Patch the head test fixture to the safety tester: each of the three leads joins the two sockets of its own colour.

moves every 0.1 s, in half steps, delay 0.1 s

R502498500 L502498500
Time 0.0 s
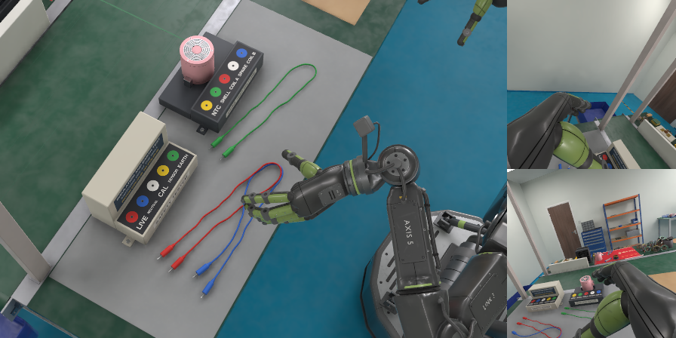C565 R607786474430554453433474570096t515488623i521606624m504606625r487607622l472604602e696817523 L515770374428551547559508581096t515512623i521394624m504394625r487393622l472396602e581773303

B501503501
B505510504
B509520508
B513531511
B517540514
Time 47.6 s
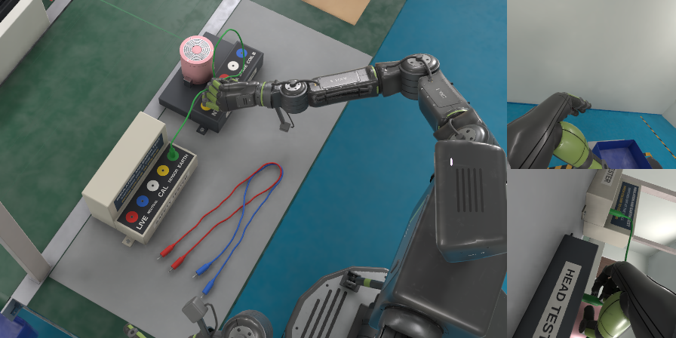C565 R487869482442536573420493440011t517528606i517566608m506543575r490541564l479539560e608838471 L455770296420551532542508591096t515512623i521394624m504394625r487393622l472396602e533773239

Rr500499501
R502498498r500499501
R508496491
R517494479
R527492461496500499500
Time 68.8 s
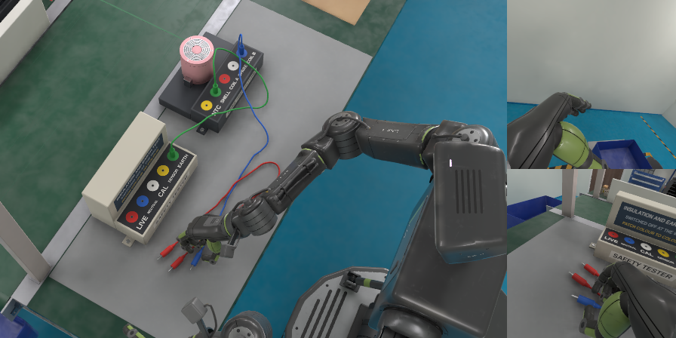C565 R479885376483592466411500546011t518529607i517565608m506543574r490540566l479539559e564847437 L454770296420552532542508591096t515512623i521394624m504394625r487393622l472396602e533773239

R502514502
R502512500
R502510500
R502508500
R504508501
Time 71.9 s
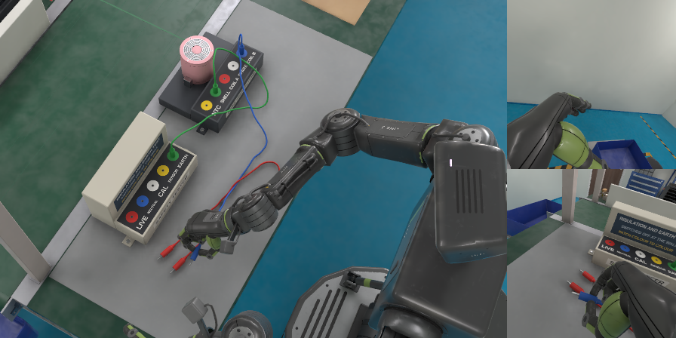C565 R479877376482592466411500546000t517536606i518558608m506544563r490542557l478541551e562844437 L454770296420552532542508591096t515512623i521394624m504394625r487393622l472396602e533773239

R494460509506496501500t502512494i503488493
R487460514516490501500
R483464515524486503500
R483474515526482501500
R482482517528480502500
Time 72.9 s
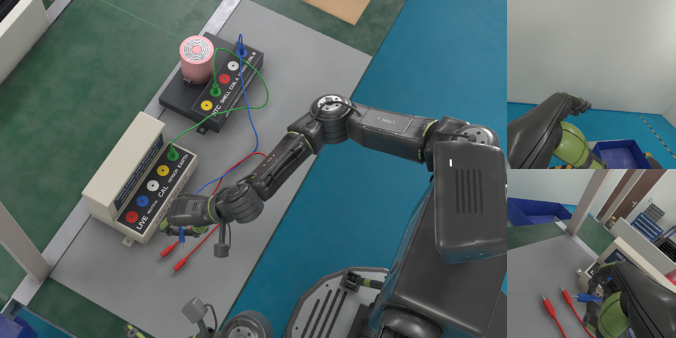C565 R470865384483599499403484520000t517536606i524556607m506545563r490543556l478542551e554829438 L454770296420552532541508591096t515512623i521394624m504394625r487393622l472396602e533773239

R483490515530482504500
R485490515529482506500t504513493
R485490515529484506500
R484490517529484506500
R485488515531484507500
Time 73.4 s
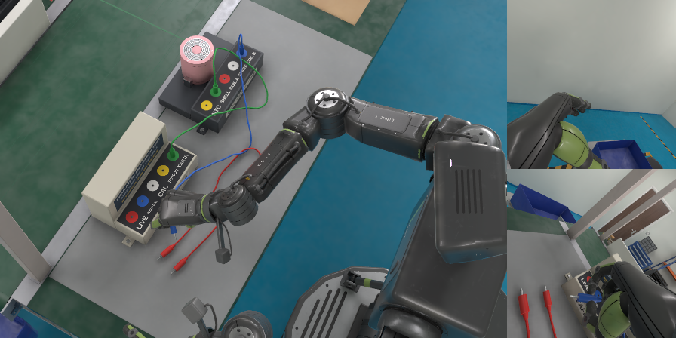C565 R465863389477594523403477498000t517536606i524556607m506545563r490543556l478542551e551823438 L454770296420552532542508591096t515512623i521394624m504394625r487393622l472396602e533773239

R487488516531484507500
R487488514531484507500t505513492i497488493
R487490516530484504500
R485490515530486504500
R484488517531486507500e491476494
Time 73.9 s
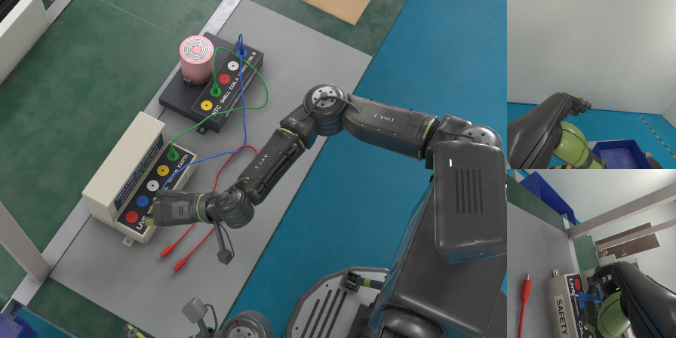C565 R460860394467583546406476476000t519536606i524556607m506545563r490543556l478542551e549818437 L454770296420551532542508591096t515512623i521394624m504394625r487393622l472396602e533773239

R484488517531486507500
R484488517531486507500
R484490519531486507500
R484490519531486507500
R486494519532486505500
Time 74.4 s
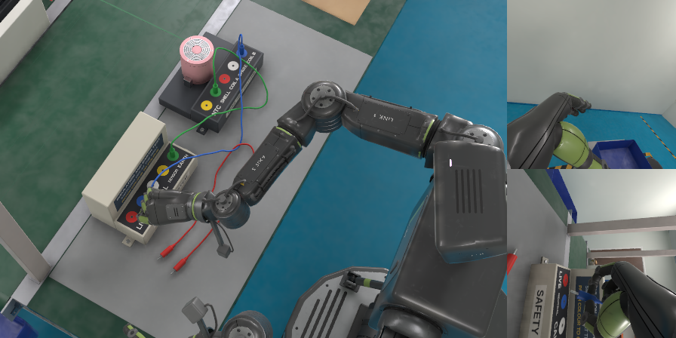C565 R454856399456564563412481457000t520536606i523556608m506545563r490543556l478542551e548813436 L454770296420551532542508591096t515512623i521394624m504394625r487393622l472396602e533773239

R486498519532486505500
R483502521531488507500
R483506521527490506500t503513493
R485512521522492503500
R485516521514494503500
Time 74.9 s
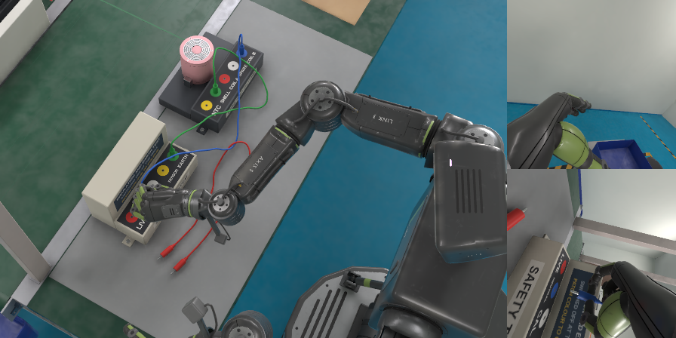C565 R448856405445541573418492443000t520536606i523557608m506545563r490543556l478542551e547812435 L454770296420552532542508591096t515512623i521394624m504394625r487393622l472396602e533773239

R488514518
R498508510502500500500
R502500502e497494495
hold
hold
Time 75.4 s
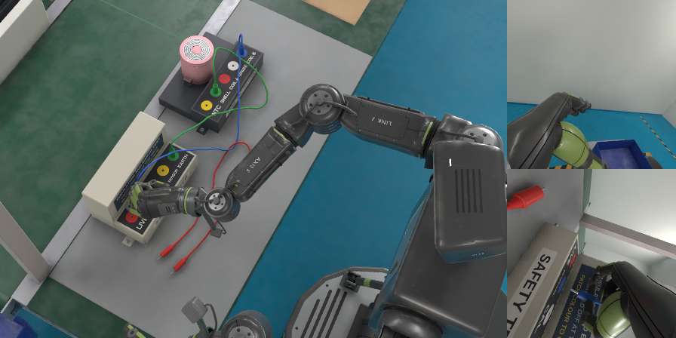C565 R446859408443536574420495440000t521536606i523557608m506545563r490543556l478542551e547814435 L454770296420552532542508591096t515512623i521394624m504394625r487393622l472396602e533773239

hold
R500502502503500507500
R498506502505500513500
R498508500506498511500
R500506500504498509500
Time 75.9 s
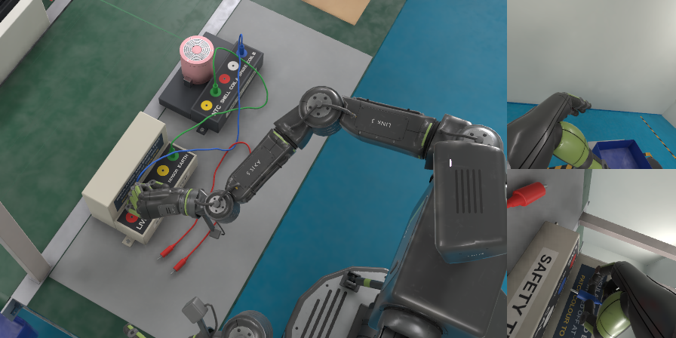C565 R445860408441531575420493440000t521536606i523557608m506545563r490543556l478542551e547815434 L454770296420551532542508591096t515512623i521394624m504394625r487393622l472396602e533773239

R500508500
R502510500502500502500
R502508500
R502508500
hold
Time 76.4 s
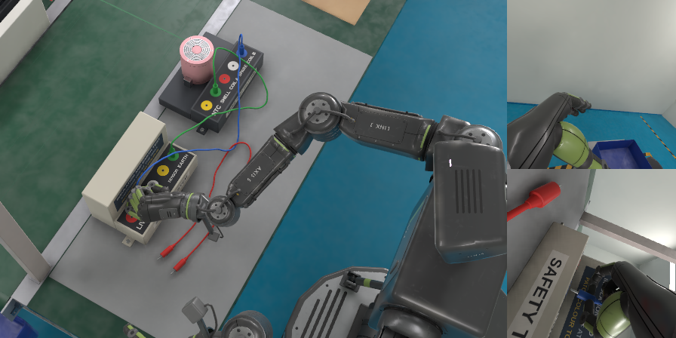C565 R444862408440527575421491440000t521536606i523557608m506545563r490543556l478542551e547819432 L454770296420552532542508591096t515512623i521394624m504394625r487393622l472396602e533773239

R504502499
R506500499
R507500497
R505500495
R505500495
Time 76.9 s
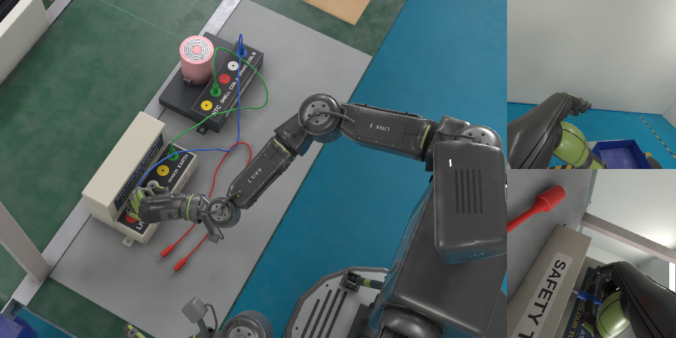C565 R445863408440527575421491440000t521536606i523557608m506545563r490543556l478542551e547819432 L454770296420552532542508591096t515512623i521394624m504394625r487393622l472396602e533773239

R505500497t503514493i498486491
R504500499t503517490i499484488
R504500499t503520488i500482487
Rt504522486
Rt505524483i505481487
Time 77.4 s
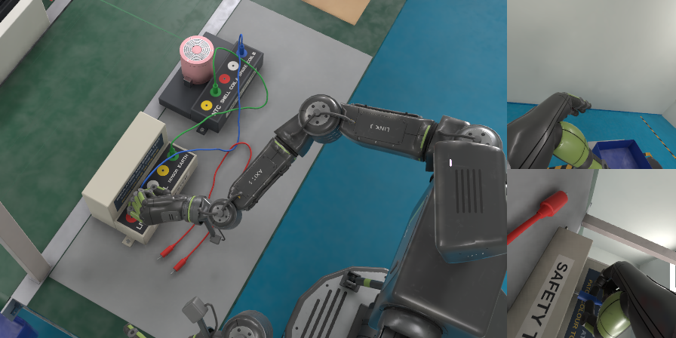C565 R446864408440527575421491440000t520535606i519556607m506545563r490543556l478542551e548820432 L455770296420551532542508591096t515512623i521394624m504394625r487393622l472396602e533773239

Rt505526481i505479485
R500498498500500500500
R503500496503500496500
R505504497503498495500
R505512497
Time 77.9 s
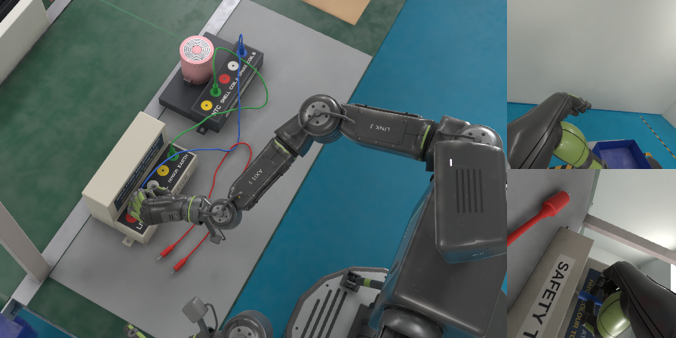C565 R446864408440527575421493440000t520536606i519556607m506545563r490543556l478542551e547820432 L455770296420551532542508591096t515512623i521394624m504394625r487393622l472396602e533773239

R504518499500500498500
R506522499
R508528502
R508530502
R508530502t503524483i506477483
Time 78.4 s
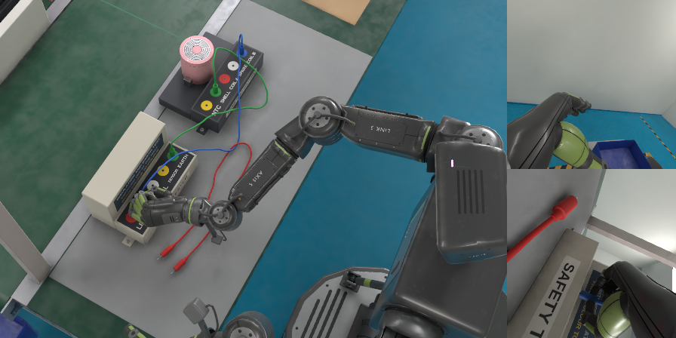C565 R446866407440526576421494439000t519537605i519557607m506545563r490543556l478542551e547821431 L455770296420551532541508591096t515512623i521394624m504394625r487393622l472396602e533773239

hold
R507524504
hold
R507514504e499500496
R505510503
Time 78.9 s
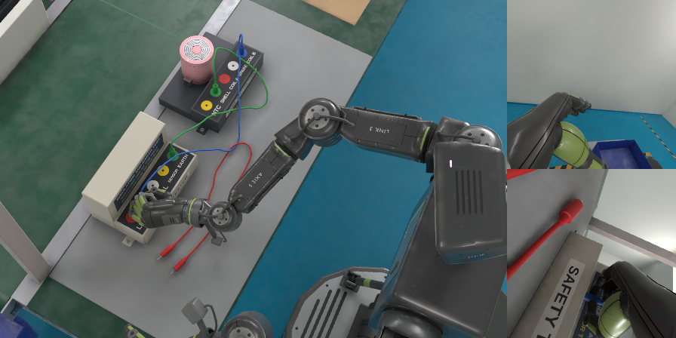C565 R446868407440527575421494439000t516537605i518557608m506545563r490543556l478542551e548822431 L454770296420551532541508591096t515512623i521394624m504394625r487393622l472396602e533773239

R504502501
R502498498
R502494498
hold
hold
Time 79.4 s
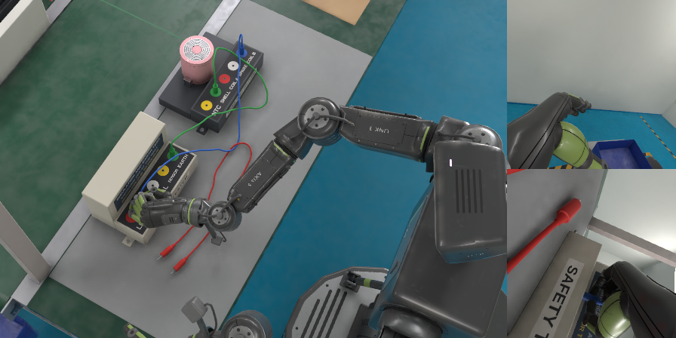C565 R446867407440528575421495439000t517537606i518557608m506545563r490543556l478542551e547820431 L454770296420552532542508591096t515512623i521394624m504394625r487393622l472396602e533772239

Rt503519487i504482487
Rt501507496i502493496
Rt500499500i500501500
Rt500497500i499503500
R502496500t500495501i499504500
Rt500492501i499507499m500499505r500498503l501498503
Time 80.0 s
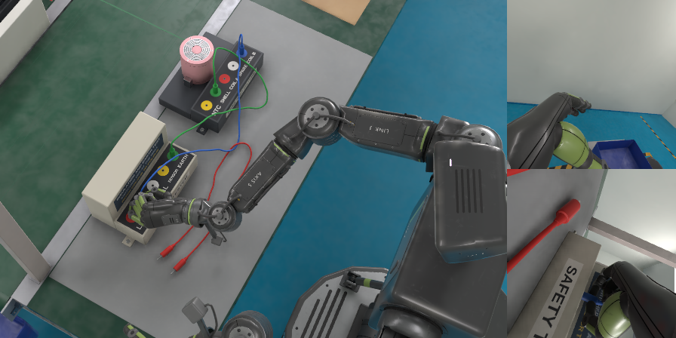C565 R446867407440527575421495439002t517535606i518559609m506545563r490543556l478542551e547820431 L455770296420551532542508591096t515512623i521394624m504394625r487393622l472396602e533773239

Rm500500506r500499503l500499503
Rt500497500i499503500m500500506r500498507l500499504
Rt500501500m500500506r500500504l500499502
Ri500499500m500499505r500500503l501498504
Rm500499504r500500502
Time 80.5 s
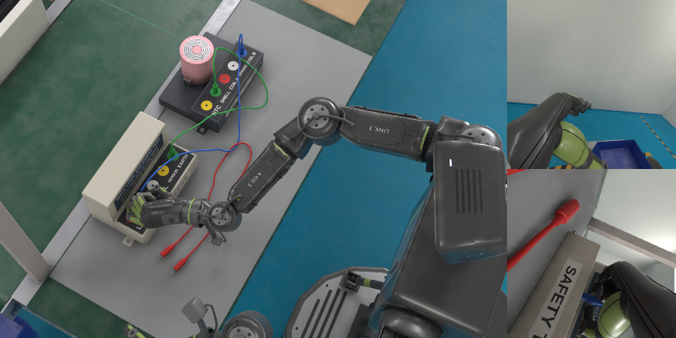C565 R446867407440527575421495439012t517528607i517566608m506545570r490541562l478540555e547820431 L454770296420551532542508591096t515512623i521394624m504394625r487393622l472396602e533773239

R504498501r500500502l501499503
R507496497r500500502
R515496487r500500502l500500502
R524494474498500500500
R535490460492504500500r500499501
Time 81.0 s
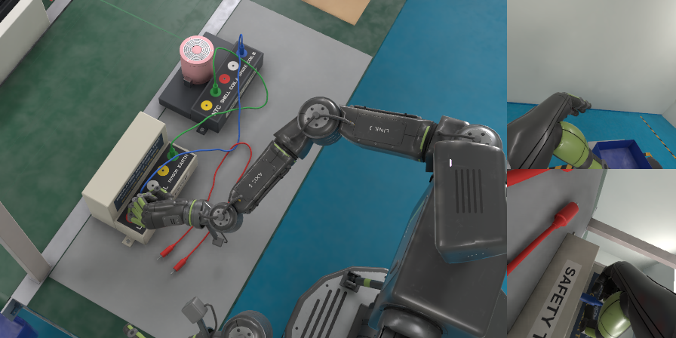C565 R447867406440527575421495439010t517529607i517565608m506544574r490541565l479539559e547820431 L454770296420552532542508591096t515512623i521394624m504394625r487393622l472396602e533773239

R543486452484508501500e496500491
R538486457475512501500
R529486467469516502500
R524488474467516501500
R521488480467516501500
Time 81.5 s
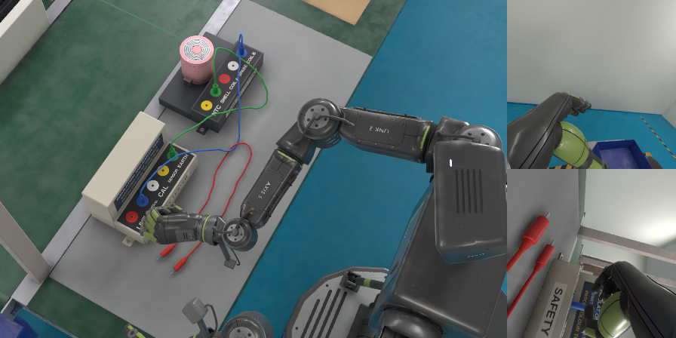C565 R456865395446541574416484448010t517529607i517565608m506544574r490540566l478539560e547821430 L455770296420551532542508591096t515512623i521394624m504394625r487393622l472396602e533773239

R518488481467516501500
R520488482467516501500
R518488483467516501500e499506494
R517488485467516499500
R517488485467516499500
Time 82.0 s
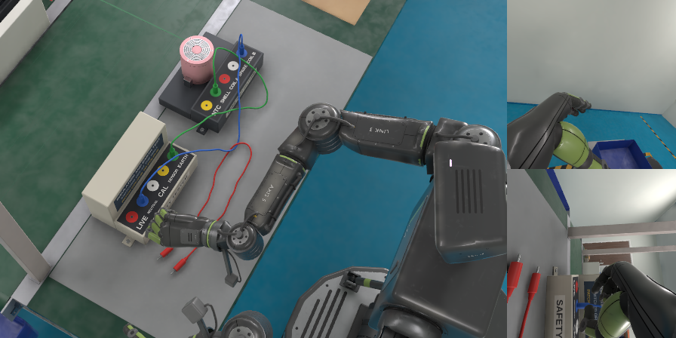C565 R461863389456563565410470468010t517529607i517565608m506544574r490540566l478539560e548825429 L454770296420552532542508591096t515512623i521394624m504394625r487393622l472396602e533773239

R517490487465516501500
R517492487465516501500
R517492489467516499500
R515494489467516499500
R515494489467516499500
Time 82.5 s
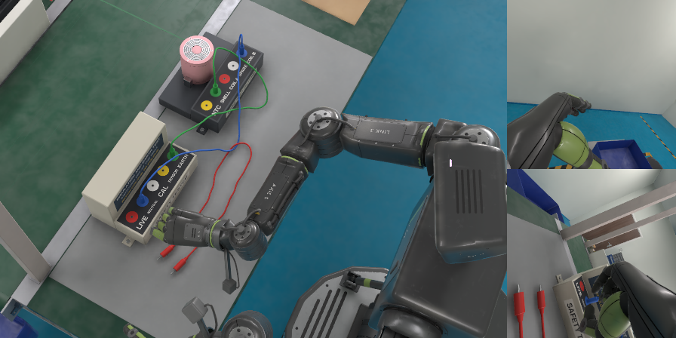C565 R466862384466583545407464496010t517529607i517565608m506544574r490540566l478539560e549830428 L454770296420551532542508591096t515512623i521394624m504394625r487393622l472396602e533773239

R517496489467516499500
R517496489467518499500e505512497
R514498491467518499500
R514500491467516499500
R514502491467516499500
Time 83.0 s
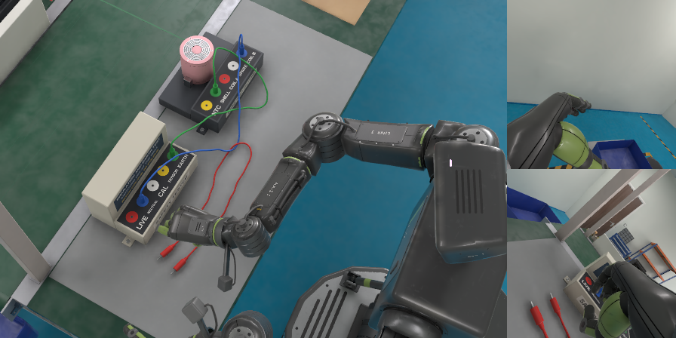C565 R470862381472593525408467520010t517529607i517565608m506544574r490540566l478539560e551833428 L454770296420551532542508591096t515512623i521394624m504394625r487393622l472396602e533773239

R514504491467518499500
R514506491467518499500
R514508491468518497500
R514512491468518497500
R515516489467518499500
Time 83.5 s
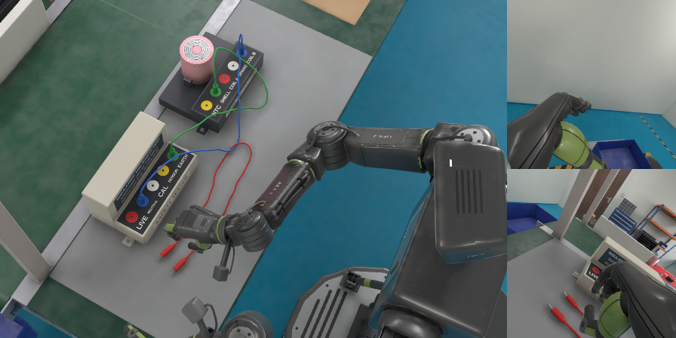C565 R473864377475597499413478544010t517529607i517565608m506544574r490540566l478539560e554840426 L454770296420552532542508591096t515512623i521394624m504394625r487393622l472396602e533773239

R515522489467518499500e516528493
R510526490470518498500
R506534493472518498500
R499540494476518499500
R495540495484512499500
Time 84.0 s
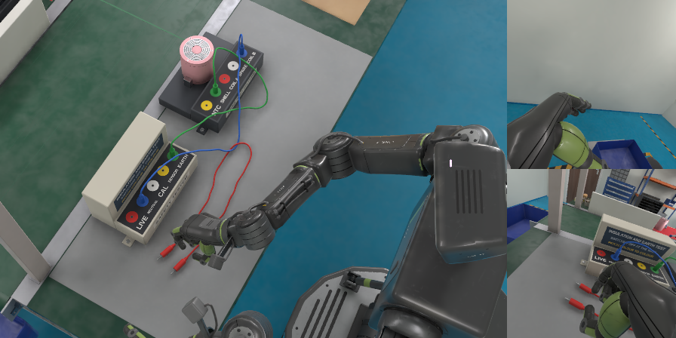C565 R476871373474593475422495562010t517529607i517565608m506544574r490540566l478539560e559848424 L455770296420552532542508591096t515512623i521394624m504394625r487393622l472396602e533773239

R491534496
R494520501
R500506502500500502500
hold
hold
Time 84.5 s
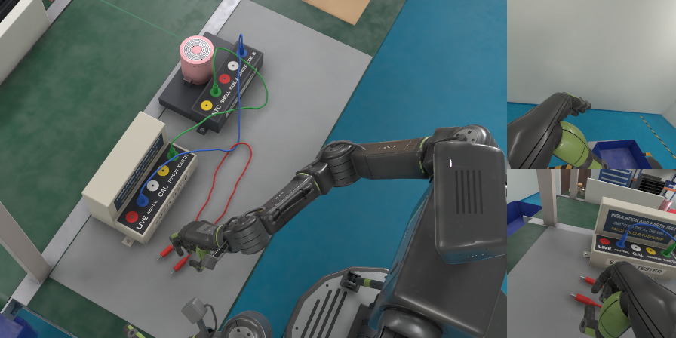C565 R474879372473591470425500567010t517529607i517565608m506544574r490540566l478539560e561852421 L454770296420552532542508591096t515512623i521394624m504394625r487393622l472396602e533773239

hold
hold
R498506498500500498500e492490498
R495514495502500498500e488486498
R493520492502500498500e489488496
R497522495e493492496
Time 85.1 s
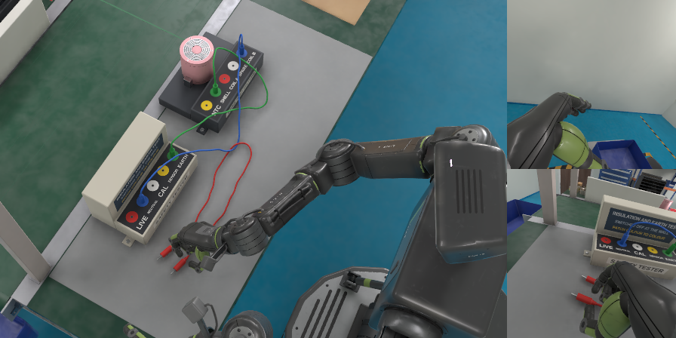C565 R473882371474592471425500567010t517529607i517565608m506544574r490540566l478539560e560850421 L454770296420551532542508591096t515512623i521394624m504394625r487393622l472396602e533772239

R498522502e494494501
R497520505e495494503
R496518507e495492505
R496514507e493490503
R497510505e496496501
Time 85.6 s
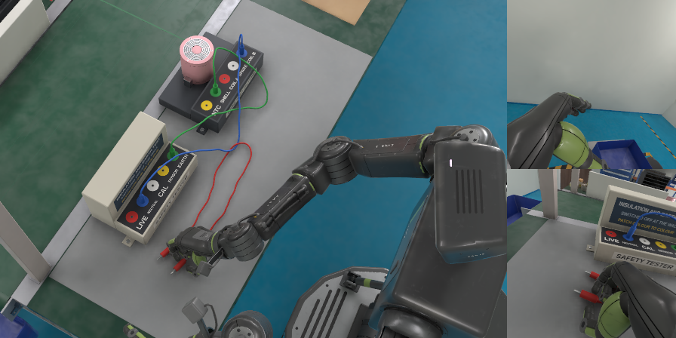C565 R471888372474592471426500567010t517529607i517565608m506544574r490540566l478539560e559848423 L454770296420551532542508591096t515512623i521394624m504394625r487393622l472396602e533772239

R500506502
R502506502
hold
hold
Rt500505500i500495500
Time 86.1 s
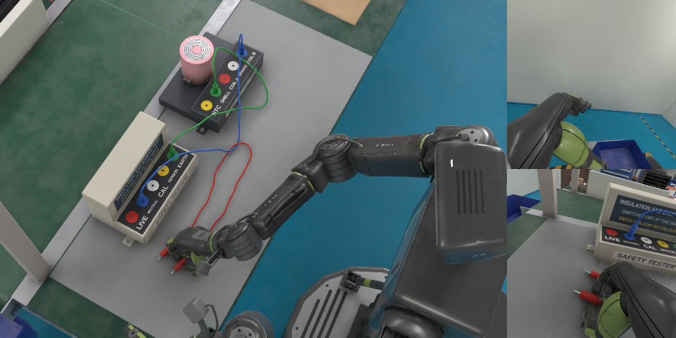C565 R471888372474592471425500566010t517529606i518565608m506544574r490540566l478539560e558848423 L455770296420551532542508591096t515512623i521394624m504394625r487393622l472396602e533773239

hold
Ri501495500
Ri501495500
Ri501495500
Rt499498500i500495500
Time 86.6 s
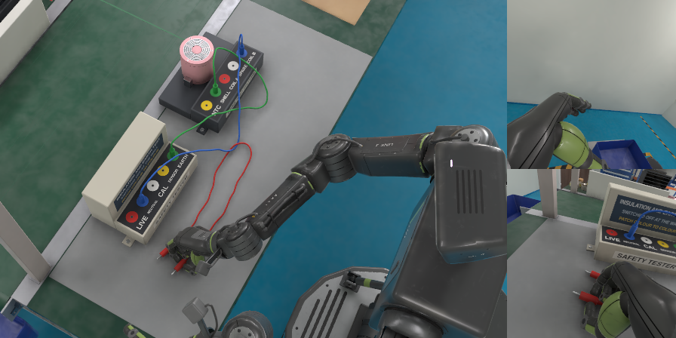C565 R471888372474592471425500567003t518533606i519559608m506544574r490540566l478539560e558848423 L455770296420551532542508591096t515512623i521394624m504394625r487393622l472396602e533773239

Rt500500499i500498499l501500499
Rt501507497i501494496m500500498r500500498l501501498
Rt501513494i502490493m500500497r500500497l501500497
Rt501514493i502489493m500500497r500500497l501500497
R504498503t501514494i502487494m500500497r500500497l501500497
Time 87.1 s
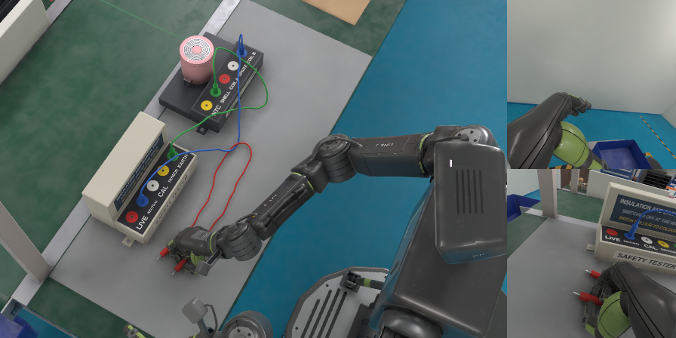C565 R471888372474592471425500567000t518535605i519557606m506544571r490540563l479539557e558848423 L455770296420551532542508591096t515512623i521394624m504394625r487393622l472396602e533773239

R504492503m500500497r500500497
R502478500t501512495i501488494m500500497r500500497l500500498
R502464500t501507497i499493496m500500497r500500497l500500498
R504454501t502505497i499495497m500500497l500500498
R504450501m500500497r500501497l500501498
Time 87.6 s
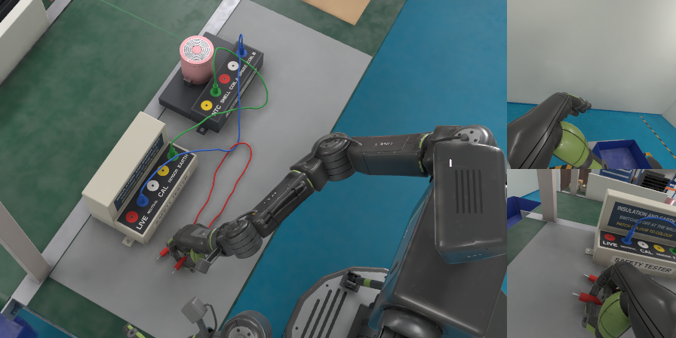C565 R471883372474592471426500567000t517535606i519556608m506544567r490540560l479539554e558847423 L454770296420552532542508591096t515512623i521394624m504394625r487393622l472396602e533773239

R502460500t501506497m500500497l500501498
R502480500
hold
Rm500501499r500501499l500501499
hold
R504488503t501509495i501491495r500502499
